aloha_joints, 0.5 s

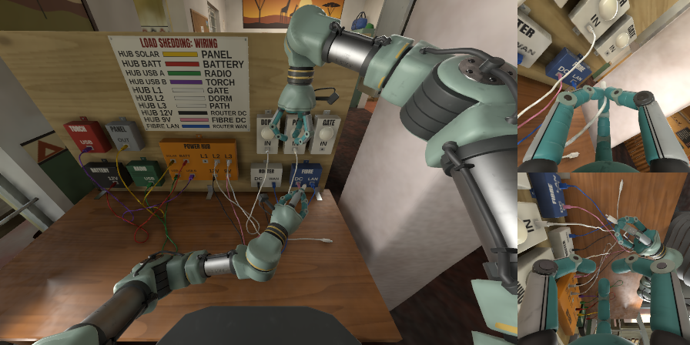R joints 118 13 -96 59 161 -131 -55, 571 -89 388, 0 0 -100, -86 50 0, 26, tips 0 -21 133, 18 10 132, -18 11 133. L joints 46 12 -77 115 -17 -69 -98, 523 -127 223, 84 -54 11, -18 -8 98, 1, tips 0 10 144, 7 -4 143, -7 -4 144. Torso joints 357. Base. Head 0 36. Camera 113 8 607, 81 0 -59, 0 -100 1
[0.804, 0.211, -1.351, 2.009, -0.302, -1.202, -1.709, 0.01, 0.000, 0.010, 0.144, 0.007, -0.004, 0.143, -0.007, -0.004, 0.144, 2.052, 0.232, -1.674, 1.021, 2.801, -2.288, -0.967, 0.18, 0.000, -0.021, 0.133, 0.018, 0.010, 0.132, -0.018, 0.011, 0.133, 0.357, 0.000, 0.000, 0.000, 0.002, 0.628]

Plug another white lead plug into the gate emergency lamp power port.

[0.801, 0.229, -1.346, 2.025, -0.305, -1.200, -1.704, 0.00, 0.000, 0.000, 0.138, -0.007, 0.004, 0.135, 0.007, 0.004, 0.135, 2.055, 0.211, -1.678, 1.009, 2.806, -2.289, -0.960, 0.18, 0.000, -0.021, 0.133, 0.018, 0.010, 0.132, -0.018, 0.010, 0.132, 0.357, 0.001, -0.101, 0.002, 0.002, 0.628]
